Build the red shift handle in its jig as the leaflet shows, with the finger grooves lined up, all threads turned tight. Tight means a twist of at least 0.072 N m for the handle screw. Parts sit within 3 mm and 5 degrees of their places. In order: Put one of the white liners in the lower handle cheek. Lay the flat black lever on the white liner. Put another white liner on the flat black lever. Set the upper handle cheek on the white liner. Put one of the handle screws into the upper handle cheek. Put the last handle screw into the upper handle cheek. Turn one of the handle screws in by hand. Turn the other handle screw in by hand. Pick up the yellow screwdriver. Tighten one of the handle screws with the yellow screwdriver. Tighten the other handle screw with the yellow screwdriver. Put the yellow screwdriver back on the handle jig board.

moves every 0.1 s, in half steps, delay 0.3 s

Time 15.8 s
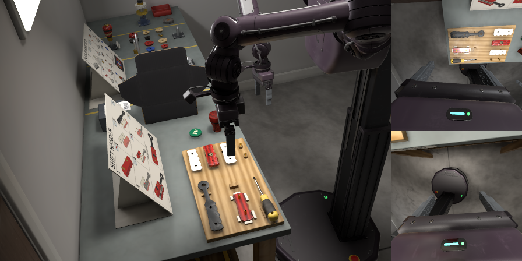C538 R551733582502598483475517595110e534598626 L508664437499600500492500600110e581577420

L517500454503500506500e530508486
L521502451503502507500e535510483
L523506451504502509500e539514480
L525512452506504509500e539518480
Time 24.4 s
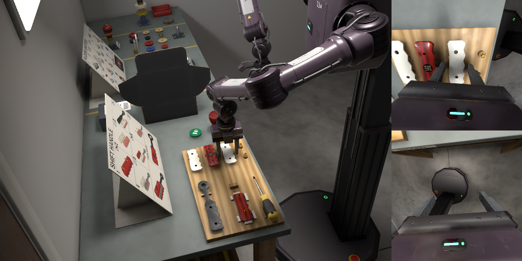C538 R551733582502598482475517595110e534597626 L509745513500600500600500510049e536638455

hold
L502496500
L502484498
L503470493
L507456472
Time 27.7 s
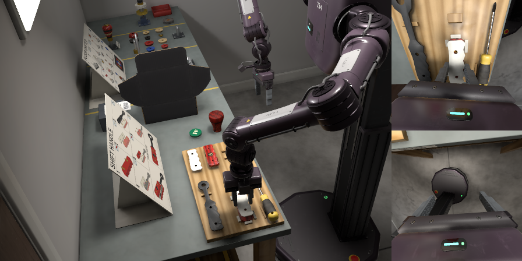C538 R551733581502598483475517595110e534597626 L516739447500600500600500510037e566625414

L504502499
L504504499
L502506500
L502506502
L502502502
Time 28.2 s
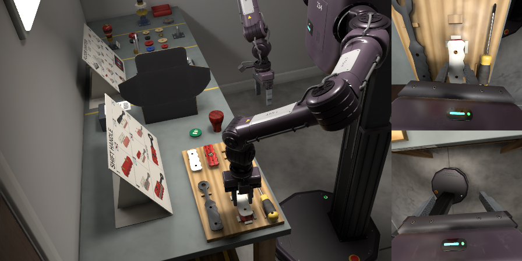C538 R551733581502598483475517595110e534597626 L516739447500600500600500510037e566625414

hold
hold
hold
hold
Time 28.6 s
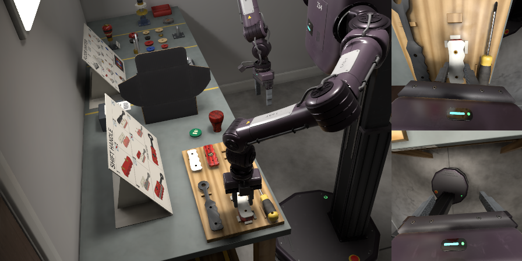C538 R551733581502598483475517595110e534597626 L516740447500600500600500510037e566626414

L502504500
L502510500
L502512502
L502510502500502500517
L502506502
hold
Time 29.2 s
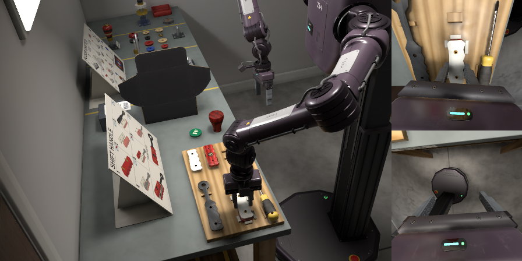C538 R551733581502598483475517595110e534597626 L516742447500600500600500510037e565626415

hold
hold
hold
L502496502
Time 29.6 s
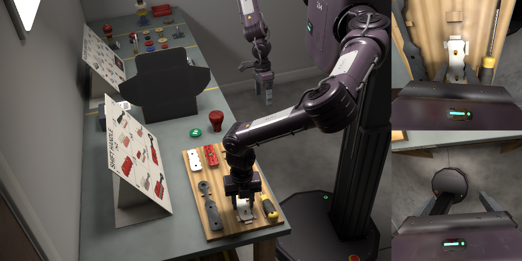C538 R551733581502598483475517595110e534597626 L516743447500600500600500509049e565627415

L502486502
L498472500
L486452501500498500500
L467442500500496500500
L441460499500492500500
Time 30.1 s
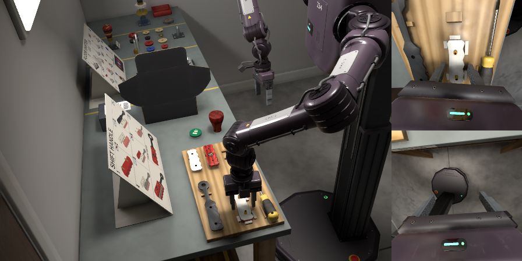C538 R551733581502598483475517595110e534597626 L516742447500600500600500509054e565626415

L418486500500490500500e441498542
L414504500500490500500
L420512499498492500500
L451518499498494500500
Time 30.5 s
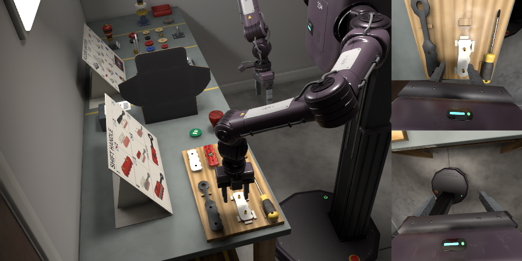C538 R552733581501598483475517595110e534597626 L508732447500600500599500513054e563623416

L480516500
L498510498
hold
hold
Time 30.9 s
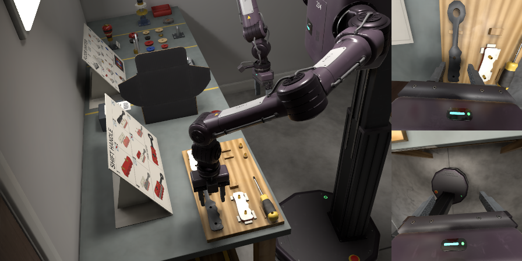C538 R551733582502598483475517595110e534597626 L491736447501600500598500519054e551626426

hold
L500500502
hold
hold
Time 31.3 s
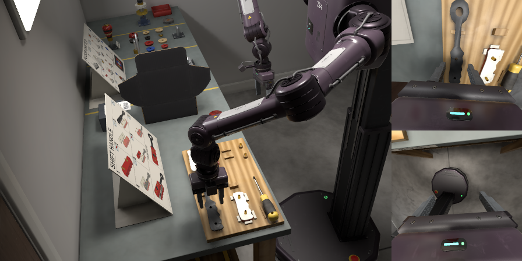C538 R551733581501598483475517595110e534597626 L491737446500600500598500519054e551627427

hold
hold
L502514502
L502528502
L504532501
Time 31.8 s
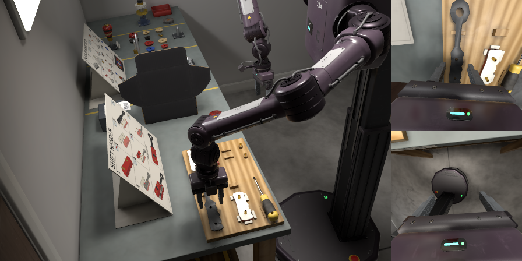C538 R551733581502598483475517595110e534597626 L491737446500600500598500519054e551627427

L504528501
L504516501
hold
hold
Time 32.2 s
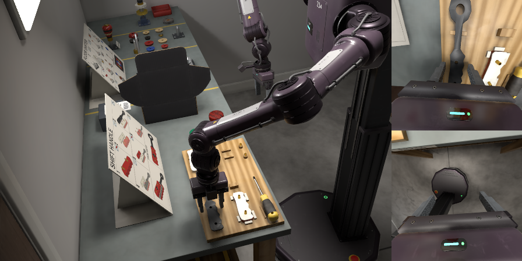C538 R551733581502598483475517595110e534597626 L491744447500600500598500519054e550631429

L502498502500500500472
hold
hold
hold
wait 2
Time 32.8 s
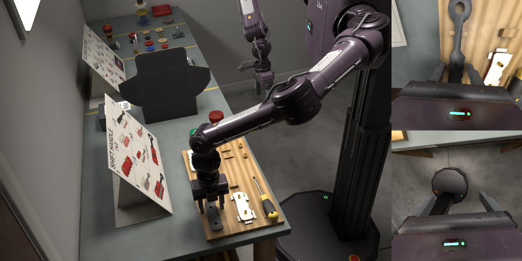C538 R551733581502598483475517595110e534597626 L491744447500600500598500519054e550631429

L504496499
L504482499
L507464503
L533452512
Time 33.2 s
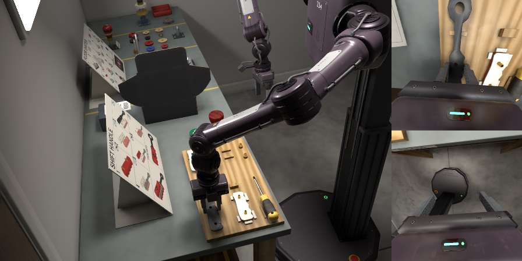C538 R551733581502598483475517595110e534597626 L491744447500600500598500519036e550631429

L563450520e533468461
L585468526e541476459
L594490531502500500500e544490463
L578508525
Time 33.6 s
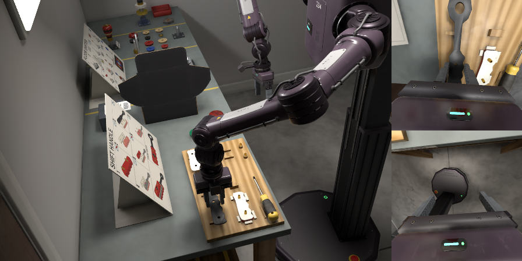C538 R551733581502598483475517595110e534597626 L498735449500600499598500519036e555625422

L550516517
L524518510
L507516505
L502508502
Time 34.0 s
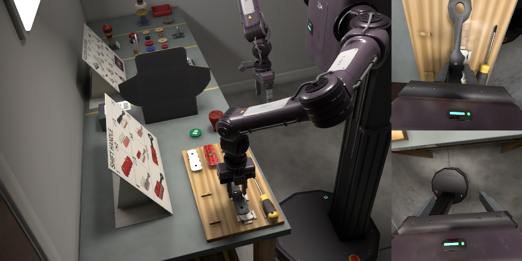C538 R552733581502598483475517595110e534597626 L514736454500600500598500519036e563625416

hold
hold
hold
hold
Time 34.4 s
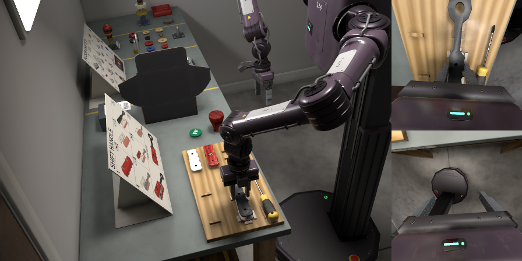C538 R551733581502598483475517595110e534597626 L515739454500600500598500519036e563626416

hold
hold
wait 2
L502500502
L503502504
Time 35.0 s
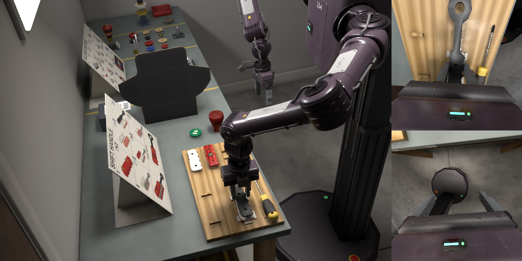C538 R551733581502598483475517595110e534597626 L515739454500600500598500519036e563626416

L503504504
L502504502
hold
hold
hold
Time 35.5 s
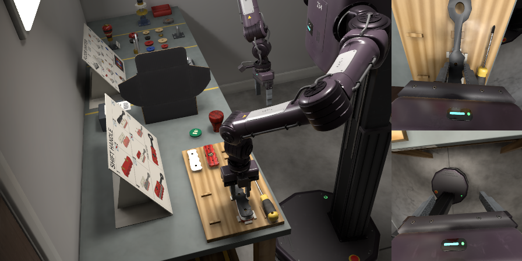C538 R551733581502598483475517595110e534597626 L515740454500600500598500519036e562627417

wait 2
L500502500
L500506500
L502508502
L502508502500500500518
hold
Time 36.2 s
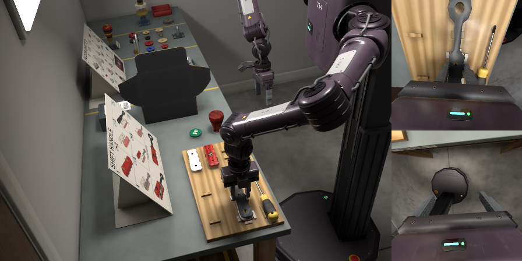C538 R551733581502598483475517595110e534597626 L515741454500600500598500519036e562627417

hold
hold
hold
hold
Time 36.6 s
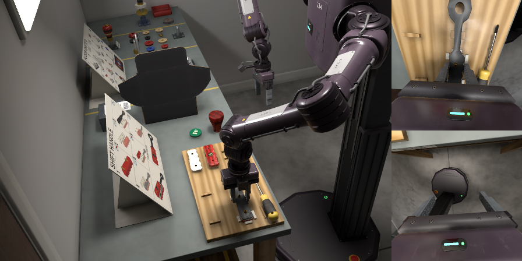C538 R551733581502598483475517595110e534597626 L515743454500600500598500519036e562628417

L502498500
L502484500
L499468504
L486454523
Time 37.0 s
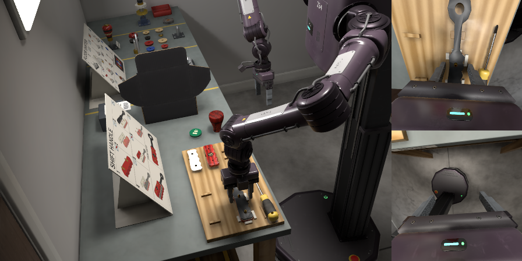C538 R551733581502598483475517595110e534597626 L515742454500600500598500519054e562628417

L472448544500502500500
L455466564500504500500
L444488578498504500500e431502562
L441500585500504500500e429506573
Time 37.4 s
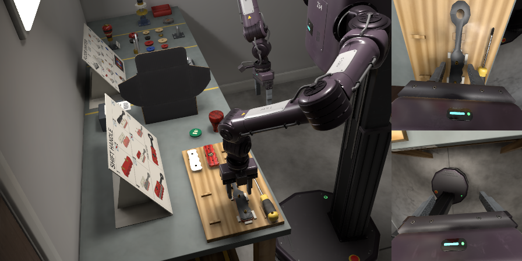C538 R551733581502598483475517595110e534597626 L513735458500600500598500519054e560625418

L441500583500504500500
L443500583500504500500
L445500582500506500500
L443498583
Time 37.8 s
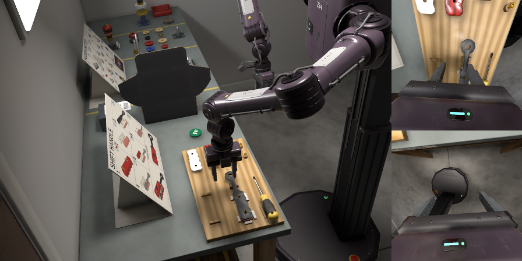C538 R551733581502598483475517595110e534597625 L502732472500600500599500516054e549625429

L441500583500504502500
L444504578500504502500
L449508571500504502500
L467514549
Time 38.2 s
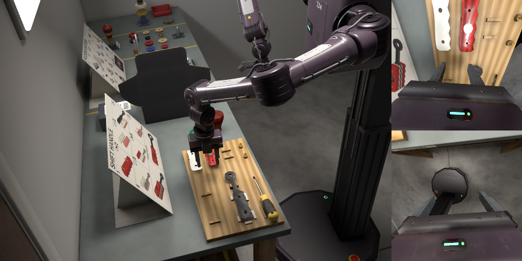C538 R551733582502598483475517595110e534597626 L487732493501600500599499512054e535629453

L484520523500502502500
L495514505
hold
hold
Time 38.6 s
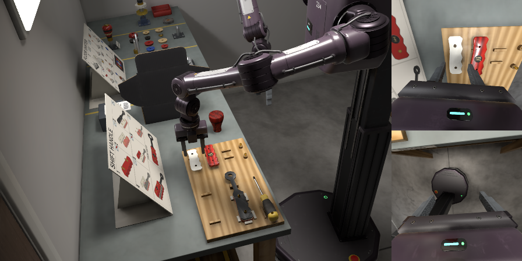C538 R551733582502598482475517595110e534597626 L477736507500600500600500510054e532633470

hold
hold
hold
L504498497
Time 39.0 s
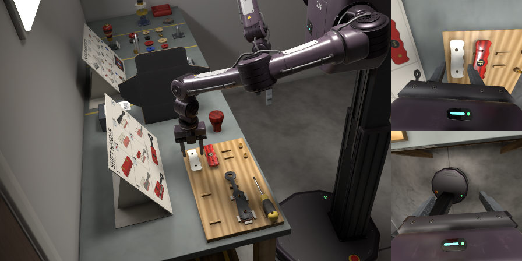C538 R551733582502598482475517595110e534597626 L476737507500600500600500510054e532634470

L505498495
L505498493
hold
hold
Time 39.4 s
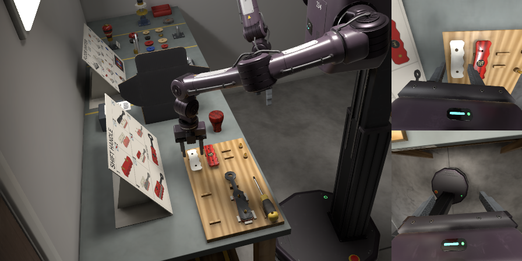C538 R551733582502598482475517595110e534597626 L476737508500600500600500510054e532634470

hold
L504514499
L506530499
L506534499
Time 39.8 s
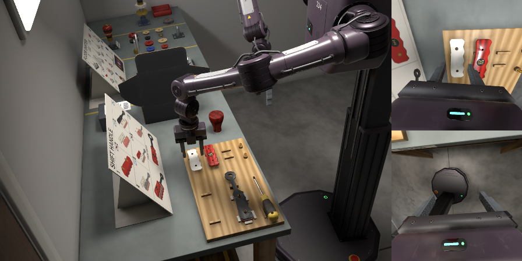C538 R551733582502598482475517595110e534597626 L476737507500600500600500510054e532634470

L504528499
L504516499
hold
hold
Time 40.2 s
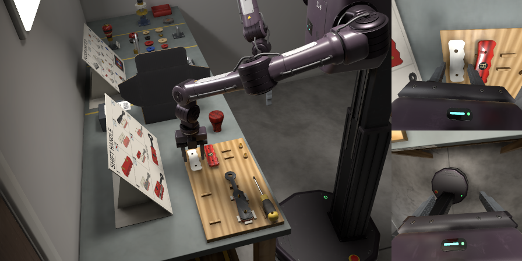C538 R551733582502598482475517595110e534597626 L477743507500600500600500510054e533637472

L504498497500500500472
hold
hold
hold
hold
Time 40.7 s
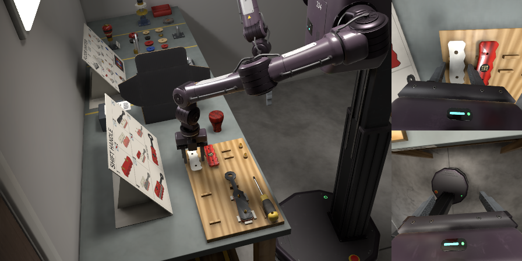C538 R551733582502598482475517595110e534597626 L477745507500600500600500509053e533639474

hold
L506494499
L506482497
L507466493e493476487
L521454471
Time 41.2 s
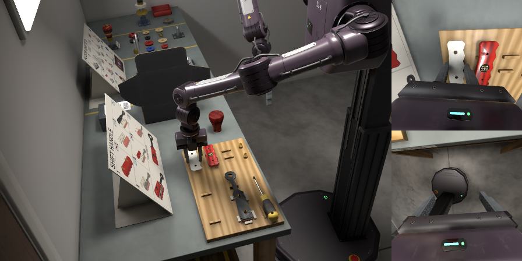C538 R551733582502598482475517595110e534597626 L477745507500600500600500509037e533639474

L537452448
L551468425
L558488413
L562498408
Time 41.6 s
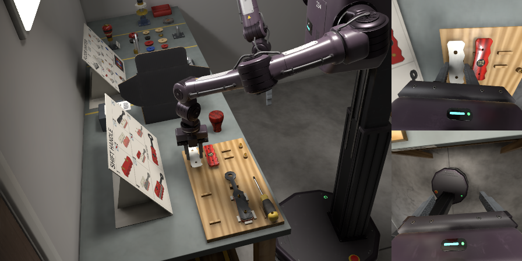C538 R551733582502598482475518595110e534597626 L479737503499600500600501509037e534631461

L562498410e541484417
L562498412
L560498413
L560500411
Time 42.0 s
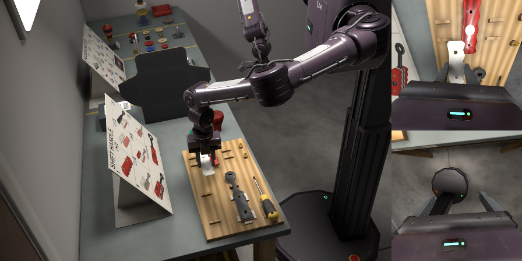C538 R551733581502598483475517595110e534597626 L492734484499600500600501510037e542628439

L560498413
L558498413
L557502417e556488454
L547512436
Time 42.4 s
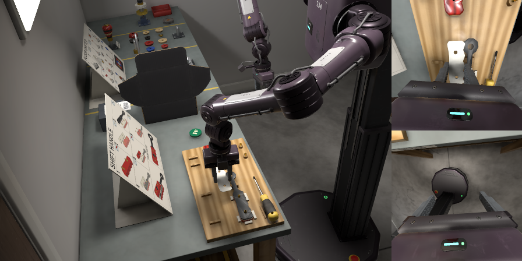C538 R551733582502598482475517595110e534597626 L505734465500600500600500509037e556625422

L529518460
L515520481
L503514495
L500506502
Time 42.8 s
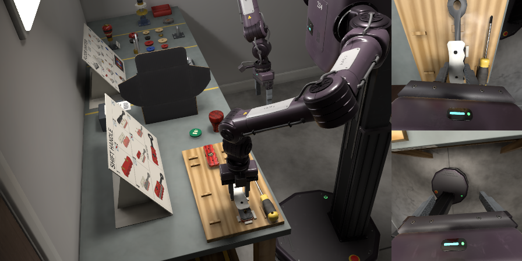C538 R552733581502598483475517595110e534597626 L516736448500600501600500509037e567624414

hold
hold
hold
hold
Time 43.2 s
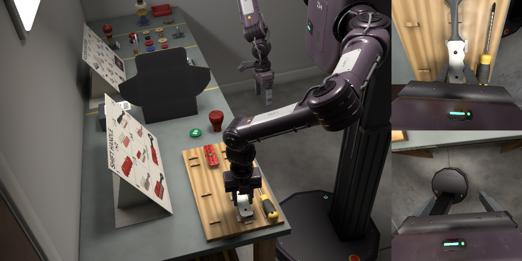C538 R551733581502598483475517595110e534597626 L516739447500600500600500509037e567625414

hold
hold
L502500502
hold
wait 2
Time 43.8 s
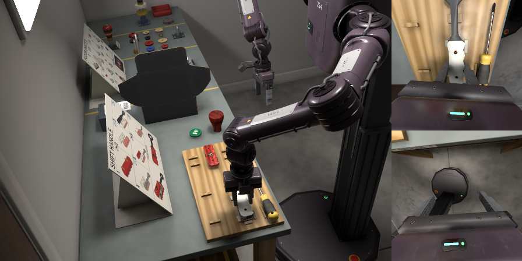C538 R551733581502598483475517595110e534597626 L516739447500600500600500509037e567625414

L500500502
hold
L502498502
hold
hold
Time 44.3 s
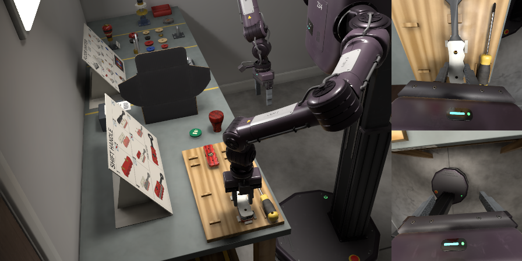C538 R551733581502598483475517595110e534597626 L516739447500600500600500509037e567625414

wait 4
L501498504
hold
hold
hold
L502502502500502500500
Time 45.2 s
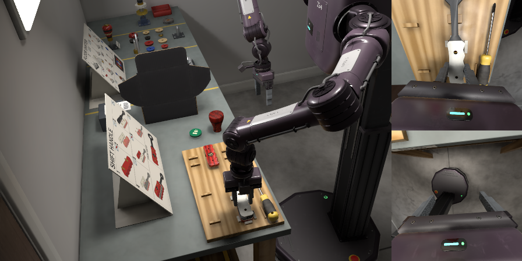C538 R551733581502598483475517595110e534597626 L516739447500600500600500509037e566625414

L502504502
L502504500
L502504500
hold
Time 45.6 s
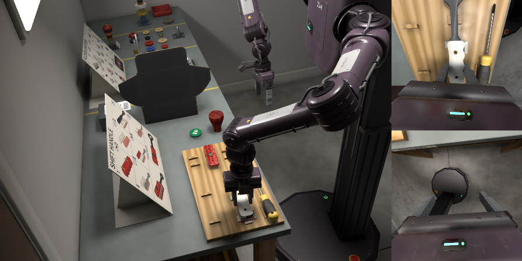C538 R551733581502598483475517595110e534597626 L516740448500600500600500508037e566625414

hold
hold
hold
hold
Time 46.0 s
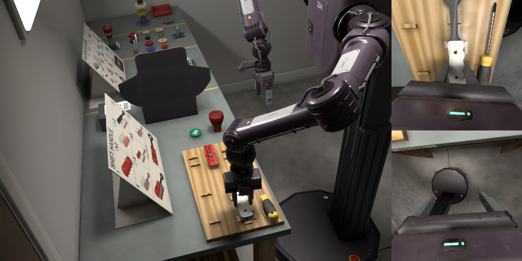C538 R551733581502598483475517595110e534597625 L516741447500600500600500508037e566626414

L502502502
L502504502500500500517
hold
L502500502
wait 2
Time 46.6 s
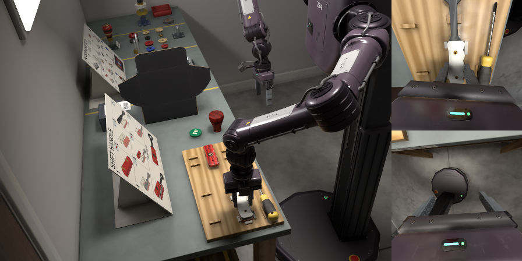C538 R551733581502598483475517595110e534597626 L516741447500600500600500509037e566626414

hold
L502496500
L500484502
L499468506
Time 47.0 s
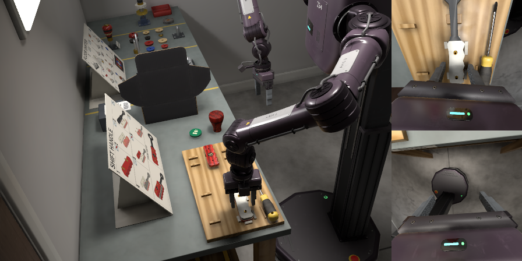C538 R551733581502598483475517595110e534597626 L516741448500600500600500508054e566626414

L490456531
L481456559
L473472581
L467490594e431502554
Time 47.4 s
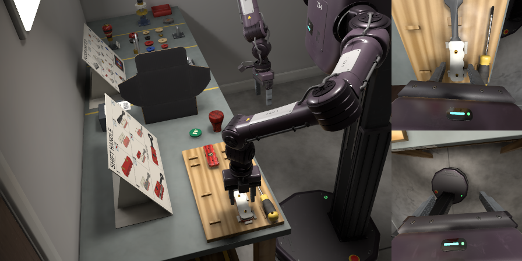C538 R551733581502598483475517595110e534597626 L515735450500600501600500509054e566624414

L464498599500498500500
L464498599
L468500598
L468498598
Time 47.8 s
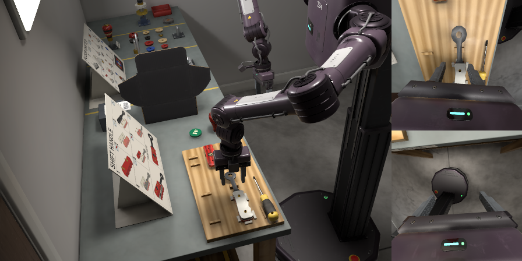C538 R551733581502598483475517595110e534597625 L508732470500600500600500509054e553624424

L468498596
L466500596e450508589
L465504594
L467506584
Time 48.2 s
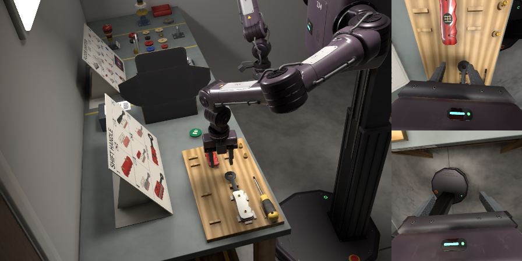C538 R551733581502598483475517595110e534597625 L501732489500600500600500509054e544627436

L481514557500498500500
L493520528
L499514506
L502504498
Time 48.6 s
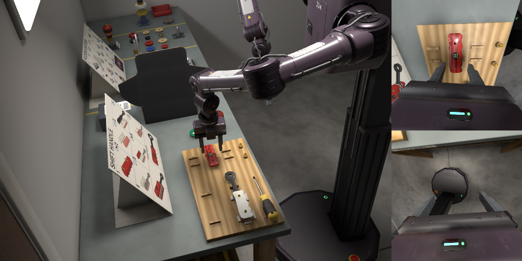C538 R551733582502598482475517595110e534597626 L493734509500600500600500510054e535630455

hold
hold
hold
L502514500
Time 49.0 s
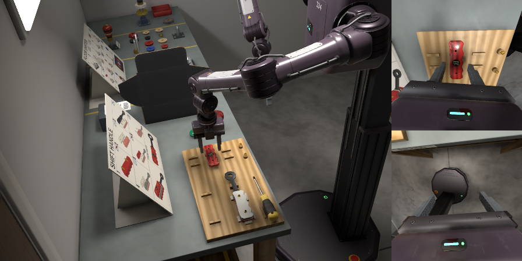C538 R551733581502598482475517595110e534597626 L493736511500600500599500510054e534632460

L504528497
L504532497500502500500
L501528496
L504516497
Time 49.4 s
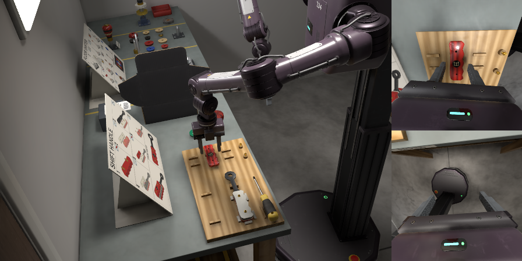C538 R551733582502598482475517595110e534597626 L493739511500600500599500510054e534633460

hold
hold
L502498498500500500472
hold
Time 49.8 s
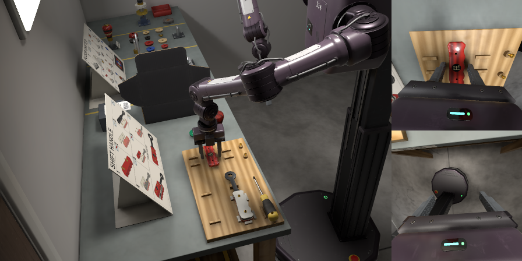C538 R551733582502598482475517595110e534597626 L493744510500600500600500509054e534636462

hold
hold
hold
hold
